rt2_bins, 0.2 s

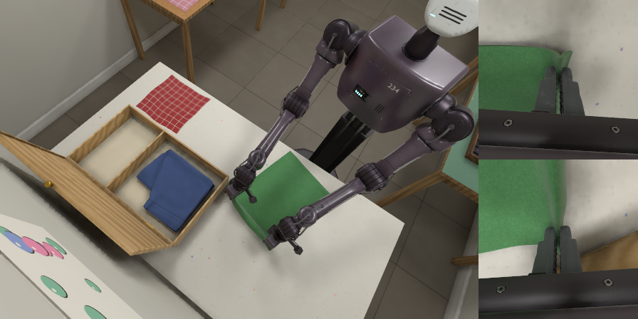R 612 -119 41, 22 -1 -98, 98 -4 22, 4. L 622 135 41, 22 -1 -98, 98 -4 22, 4. Base. Camera 899 105 1208, -33 -27 -90, -76 65 9

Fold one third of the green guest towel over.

0 120 127 141 128 122 130 250 119 127 142 128 123 130 251 128 128 128
